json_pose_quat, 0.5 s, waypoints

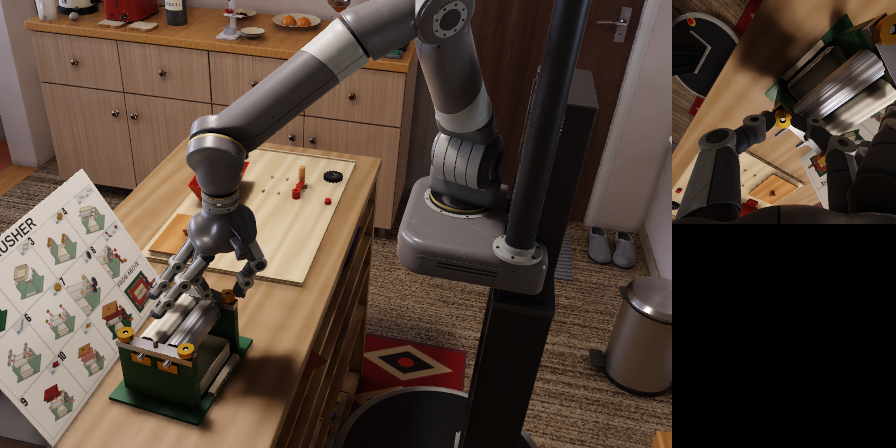R 430 365 145, 0 0 -100, 77 64 0, 19, tips 0 -24 176, 30 126 156, 0 18 177, -30 120 161. Base. Camera 36 1229 877, 19 -82 -53, -97 -25 4
{"arm": {"position": [0.430, 0.365, 0.145], "rotation": [0.001, -0.424, -0.906, 0.001], "gripper": 0.019, "thumb": [0.000, -0.024, 0.176], "index": [0.030, 0.126, 0.156], "middle": [0.000, 0.018, 0.177], "ring": [-0.030, 0.120, 0.161]}, "base": [0.000, 0.000, 0.000]}

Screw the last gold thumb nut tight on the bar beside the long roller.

{"arm": {"rotation": [0.002, -0.829, -0.559, 0.001], "gripper": 0.004, "thumb": [0.000, -0.004, 0.168], "middle": [0.000, -0.008, 0.165], "ring": [-0.030, 0.121, 0.161]}}
